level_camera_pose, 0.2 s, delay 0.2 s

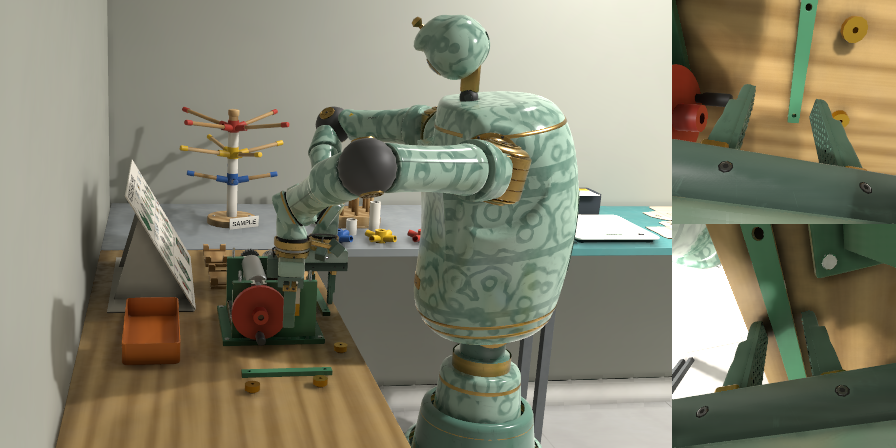R -3 696 2036, -1 100 -1, -98 -1 -18, 32. L -60 597 1638, -1 100 1, 3 1 -100, 50. Base. Camera 708, 1 25 97, 100 -5 0
R499674759499600499402499482032 L485649660499600501503501400050 B500500500

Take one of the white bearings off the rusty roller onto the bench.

L484636681499600500444500417050
